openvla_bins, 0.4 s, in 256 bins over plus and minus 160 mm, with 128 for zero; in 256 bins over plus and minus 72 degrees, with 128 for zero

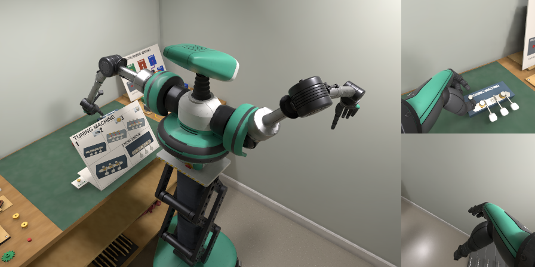R 588 -56 1193, -5 78 62, 60 -48 64, 96, tips 15 -12 123, 21 106 124, 4 106 125, -13 107 122, -28 104 102. L -630 -130 1733, 29 43 85, 75 45 -48, 16, tips 15 -25 124, 15 -69 125, 6 -44 74, -10 -40 66, -21 -39 60. Base. Camera 1092, 5 -78 -62

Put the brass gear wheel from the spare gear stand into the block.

128 128 128 128 128 128 255 128 128 128 128 128 128 128 128 128 128 128 128 128 128 128 146 118 110 114 130 151 42 128 128 128 128 128 128 128 128 128 128 128 128 128 128 128 128 128 128
